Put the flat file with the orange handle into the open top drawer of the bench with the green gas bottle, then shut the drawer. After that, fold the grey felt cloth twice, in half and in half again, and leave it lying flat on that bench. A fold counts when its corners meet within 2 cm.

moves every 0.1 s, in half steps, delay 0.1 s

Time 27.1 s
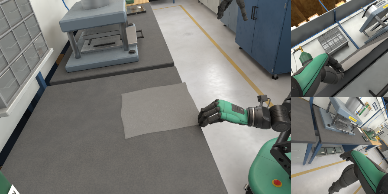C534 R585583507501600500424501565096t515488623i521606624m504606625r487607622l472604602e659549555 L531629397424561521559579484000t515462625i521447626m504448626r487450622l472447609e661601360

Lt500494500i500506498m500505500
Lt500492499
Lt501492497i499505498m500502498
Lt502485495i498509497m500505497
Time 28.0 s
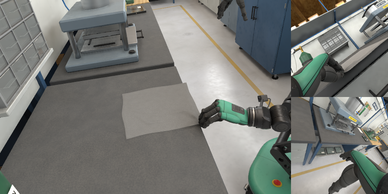C534 R585583507501600500424501565096t515488623i521606624m504606625r487607622l472604602e659549555 L531629396424561521559579484000t515461625i522449626m504450626r487453622l472451609e661601360

L481422517501484478500
L475402520502480472500e470624644
L467410514502478470500e417594599
L454418505502476470500e378556526
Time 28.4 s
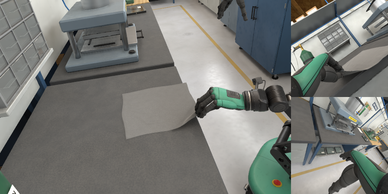C534 R585583507501600500424501565096t515488623i521606624m504606625r487607622l472604602e659549555 L527614399432572514571570492000t515461625i522449626m504450626r487453622l472451609e655621383

L444426502502476470500e351526482
L434436500502476470500e334506471
L428442499502476470500
L422454499500476472500
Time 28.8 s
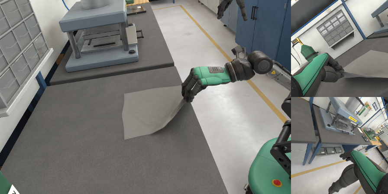C534 R585583507500600500424501565096t515488623i521606624m504606625r487607622l472604602e659549555 L518602399444583507583555504000t515461625i522449626m504450626r487453622l472451609e632625380

L418466497500478472500
L414480492502478472500
L412492490502478472500
L413506488502478472500
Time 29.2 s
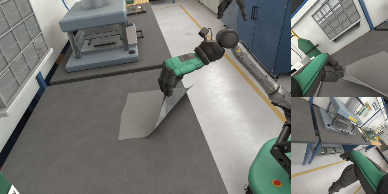C534 R585583507500600500424501565096t515488623i521606624m504606625r487607622l472604602e659549555 L501595398462592500591537519000t515461625i522449626m504450626r487453622l472451609e600617379

L421514487502478472500
L449512491501486482500
hold
hold
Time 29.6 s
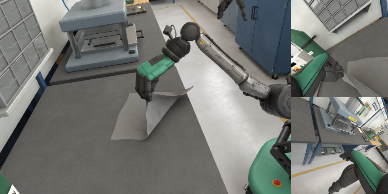C534 R584583507501600500424501565096t515488623i521606624m504606625r487607622l472604602e659549555 L486596395480598497592520533000t515461625i522449626m504450626r487453622l472451609e583605381

hold
hold
hold
R500500500 L500502502
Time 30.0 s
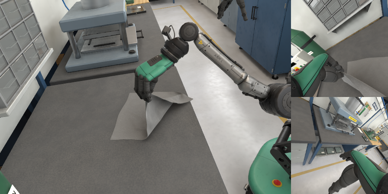C534 R585583507501600500424501565096t515488623i521606624m504606625r487607622l472604602e659549555 L486596395479598497592520533000t515461625i522449626m504450626r487453622l472451609e583605381

L500502502
hold
hold
hold
